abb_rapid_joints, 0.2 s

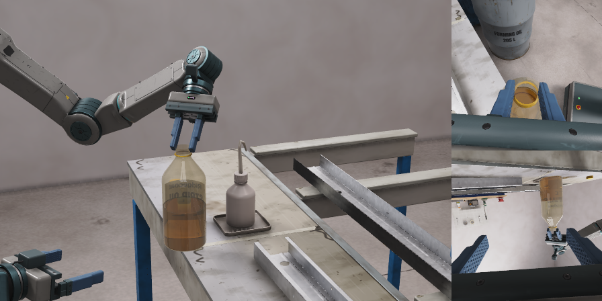R joints 31 10 69 87 -81 -78, 711 -143 1109, 26 95 -17, -96 26 0, 110. L joints 46 19 75 64 -109 116, 707 268 1210, 11 -70 -71, -99 -16 0, 33. Torso joints 943. Camera 1484 -1106 1771, -41 84 -34, 90 44 0
T_ROB_R: MoveAbsJ [30.8,10.4,68.6,87.5,-80.5,-78.5], vmax, fine, tool0;
T_ROB_R: g_MoveTo 109.6;
T_ROB_L: MoveAbsJ [46.0,19.2,75.2,63.9,-109.4,115.7], vmax, fine, tool0;
T_ROB_L: g_MoveTo 32.7;
Set_torso [942.7];

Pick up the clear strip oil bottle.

T_ROB_R: MoveAbsJ [30.7,10.5,68.8,87.5,-80.5,-78.4], vmax, fine, tool0;
T_ROB_L: MoveAbsJ [48.4,11.3,72.6,57.7,-109.5,114.4], vmax, fine, tool0;
T_ROB_L: g_MoveTo 0.0;
